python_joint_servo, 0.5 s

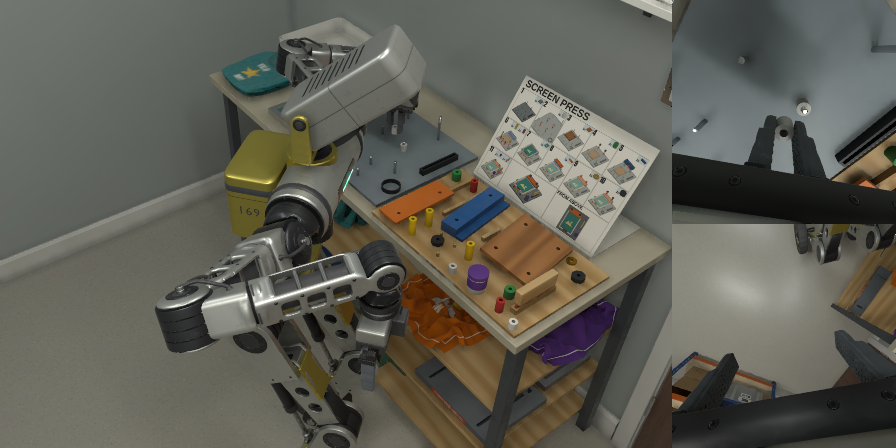R joints 30 111 -7 127 -60 97 -148, 264 -365 1090, 0 0 -100, 0 100 0, 110. L joints 89 136 -100 108 -92 80 -130, 92 592 889, 0 -1 -100, 98 -21 0, 19. Torso joints 397. Base. Camera 414 -1105 2051, -21 72 -66, 96 28 -1
right.servo_j([0.528, 1.945, -0.130, 2.218, -1.053, 1.696, -2.586])
right.gripper.move(0.110)
left.servo_j([1.560, 2.370, -1.748, 1.881, -1.613, 1.393, -2.273])
left.gripper.move(0.019)
torso.move(0.397)
base.move(0.000, 0.000, 0.000)

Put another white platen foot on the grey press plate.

right.servo_j([0.523, 1.947, -0.118, 2.212, -1.047, 1.701, -2.587])
left.servo_j([1.570, 2.355, -1.770, 1.590, -1.578, 1.371, -2.420])
left.gripper.move(0.013)
torso.move(0.395)
